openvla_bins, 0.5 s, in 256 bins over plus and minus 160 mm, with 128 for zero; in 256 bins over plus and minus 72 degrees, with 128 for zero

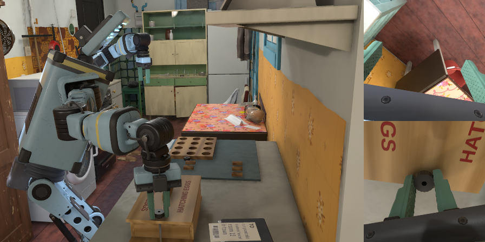R -58 232 871, 3 97 24, 97 -8 22, 25. L -201 -221 1833, 4 97 25, -42 -22 88, 110. Base. Camera 540, -3 -97 -25

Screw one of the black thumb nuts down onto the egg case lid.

128 128 128 131 228 153 37 128 128 128 128 128 128 255 128 128 128
